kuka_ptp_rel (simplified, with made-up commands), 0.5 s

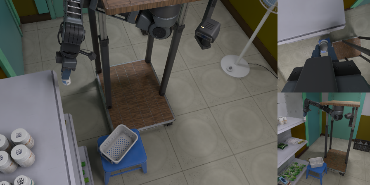R joints 119 106 -71 107 93 -101 83, 488 -501 1228, -2 -30 -95, -100 6 0, 27. Torso joints 352. Camera 1158 -447 2057, -50 22 -84, 31 95 6

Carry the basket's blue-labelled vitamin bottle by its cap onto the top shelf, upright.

PTP_REL {A1 -4.57, A2 -0.32, A3 -3.36, A4 -17.76, A5 -4.54, A6 1.85, A7 -13.36}
GRIP(24.1)
